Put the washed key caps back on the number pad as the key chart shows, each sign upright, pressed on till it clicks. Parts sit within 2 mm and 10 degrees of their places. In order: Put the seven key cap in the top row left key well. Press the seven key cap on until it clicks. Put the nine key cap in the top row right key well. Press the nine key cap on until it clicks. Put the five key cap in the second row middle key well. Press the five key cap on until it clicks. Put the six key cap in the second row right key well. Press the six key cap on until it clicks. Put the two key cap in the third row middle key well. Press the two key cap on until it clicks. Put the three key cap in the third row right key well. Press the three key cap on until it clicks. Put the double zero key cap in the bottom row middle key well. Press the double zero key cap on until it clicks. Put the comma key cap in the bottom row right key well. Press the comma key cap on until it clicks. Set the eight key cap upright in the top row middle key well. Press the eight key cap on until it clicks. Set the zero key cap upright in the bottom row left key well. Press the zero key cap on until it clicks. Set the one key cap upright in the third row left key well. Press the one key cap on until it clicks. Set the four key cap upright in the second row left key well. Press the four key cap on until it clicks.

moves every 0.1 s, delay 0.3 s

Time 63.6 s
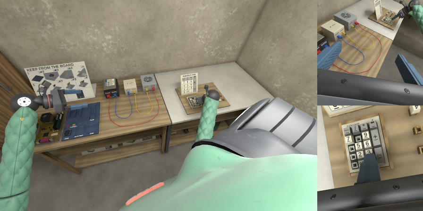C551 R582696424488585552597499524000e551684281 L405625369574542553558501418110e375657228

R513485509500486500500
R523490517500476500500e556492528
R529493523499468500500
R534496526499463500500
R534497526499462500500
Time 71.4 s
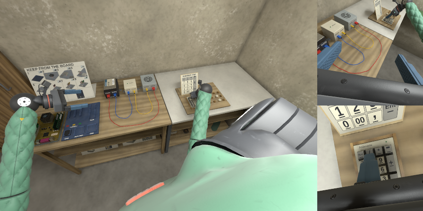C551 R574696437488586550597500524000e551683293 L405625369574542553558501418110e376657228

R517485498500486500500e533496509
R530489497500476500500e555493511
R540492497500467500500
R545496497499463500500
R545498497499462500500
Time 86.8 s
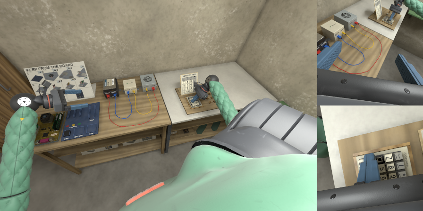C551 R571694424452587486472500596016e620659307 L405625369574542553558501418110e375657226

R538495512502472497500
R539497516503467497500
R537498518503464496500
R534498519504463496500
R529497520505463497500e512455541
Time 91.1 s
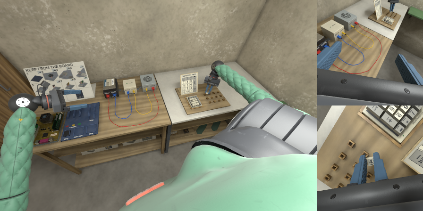C551 R601689441481595475422500562014e642625331 L404625368574542553558501418110e374657225

R486499491500539500500
R484499491500540500500
R483499492500540500500
R481498493500540500500
R480498493500539500500
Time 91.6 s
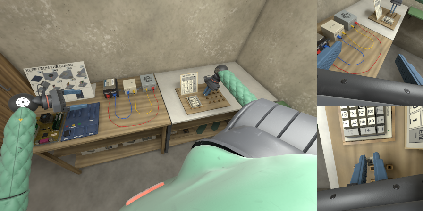C551 R595689437470595493477500597014e638641315 L404625368574542553558501418110e374657226

R479498493500540500500
R478498493501540500500
R476499493500541500500
R475499493500540500500e460529488
R474499493500538499500e458526492
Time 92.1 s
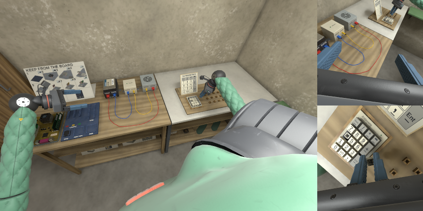C551 R585689434473595514548500588014e625657302 L404625369574542553558501418110e374657226

R476500493500535499500e446529493
R480500495500529500500e424535495
R485501496500521500500e415533498
R490501497500512499500e440520502
R496500498e474506504
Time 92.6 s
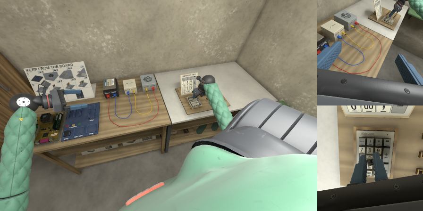C551 R572690431489595529594501534014e598673295 L405625369574542553558501418110e374657226

Re495500504
hold
hold
hold
R499505499e485503503
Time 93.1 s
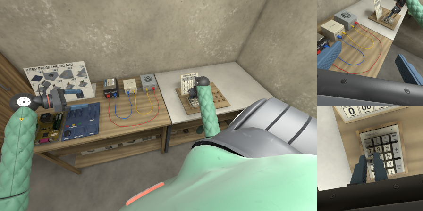C551 R570691430493595530597500524014e584678294 L405625369574542553558501418110e375657226

R499511499e472506501
R499512498e471506500
R500507498500500500510e479504502
R501503498500500500506
hold
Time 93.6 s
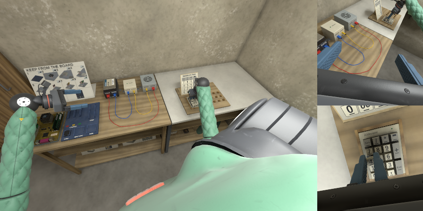C551 R570694430492595530597500524014e575680293 L405625369574542553558501418110e375657226

hold
hold
R499496499e491500505
R499494499500500500479e485501506
R499494499e488501506
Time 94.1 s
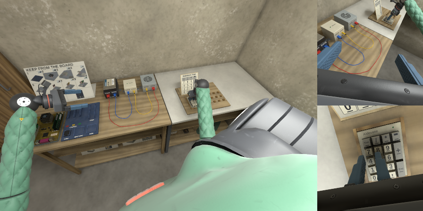C551 R570696430493595530597500524020e573681293 L405625369574542553558501418110e375657226

hold
hold
R500499499
R500502499e492501503
R500506499e485502502
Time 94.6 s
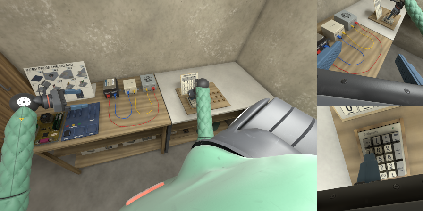C551 R570694430492595530597500524000e570681294 L405625369574542553558501418110e375657226

R499508499e481502502
R499510499e482501502
R499511499e488501501
hold
hold
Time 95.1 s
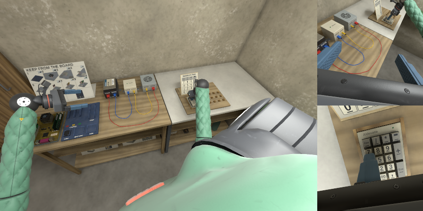C551 R570696431493595530597500524000e563682295 L405625369574542553558501418110e375657227

hold
R500499499e485501505
R500489499500500500540e473501509
R500482498502500501540e467500510
R502478495503500501540e469499507
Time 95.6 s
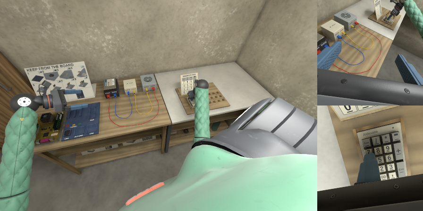C551 R570696431493595530597499524000e561682296 L405625369574542553558501418110e375657228

R505473491505500501540
R508467489506501501540
R511465487507500502540
R512465485507500502540
R513468484507500502527e504501493
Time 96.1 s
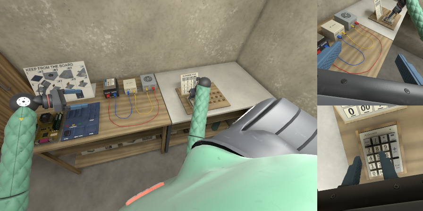C551 R572686428491593535597500524054e550682295 L405625368574542553558501418110e375657226

R513469484507500501500e505501494
R511476487505500501500e504500496
R508482490503500501500
R504489494502500501500
hold
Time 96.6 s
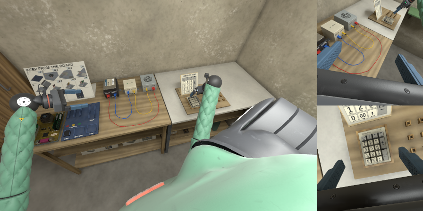C551 R578670421489588547597500524110e551683291 L405625369574542553558501418110e375657227

hold
R500498499
hold
hold
hold
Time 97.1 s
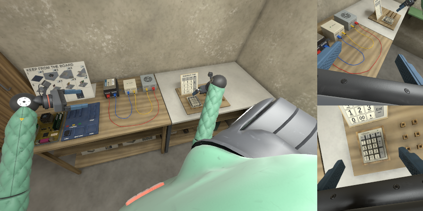C551 R580667420488587548597500524110e551683291 L405625369574542553558501418110e375657227

hold
hold
hold
hold
hold
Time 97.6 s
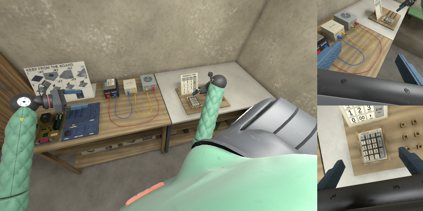C551 R580667420488587548597500524110e551683291 L405625369574542553558501418110e375657227

done
